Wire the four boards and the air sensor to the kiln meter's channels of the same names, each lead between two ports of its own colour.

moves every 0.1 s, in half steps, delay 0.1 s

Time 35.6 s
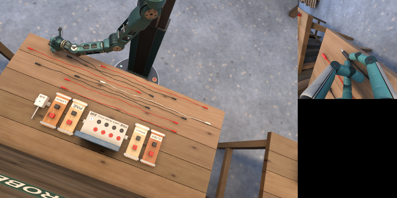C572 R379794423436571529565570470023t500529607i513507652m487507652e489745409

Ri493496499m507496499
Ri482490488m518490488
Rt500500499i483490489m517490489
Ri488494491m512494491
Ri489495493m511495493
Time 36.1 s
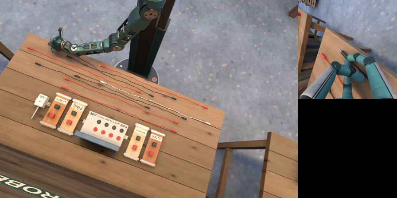C572 R379795423437572529565570470016t500529606i508505650m492505650e489745409

Ri489495493m511495493
Rt500500501i490495494m511495494
hold
hold
hold
R502480501494504508500
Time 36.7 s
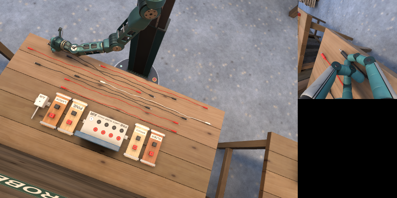C572 R379795423437572529565570470016t500529607i508505650m492505650e489745409

R502454501488508517500
R500422500481512527500
R503402497474516532500
R514390484464516534500
R527390466458512534500
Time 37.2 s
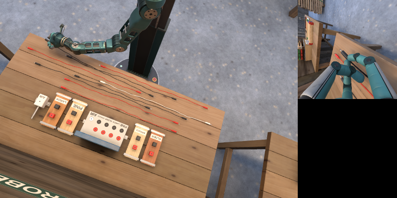C572 R379777423426562524547575452016t500530607i508505650m491505650e497748410

R547412436454506527500
R565440411454498519500
R573460399452492509500
R574470395450490503500
R575476394451488497500
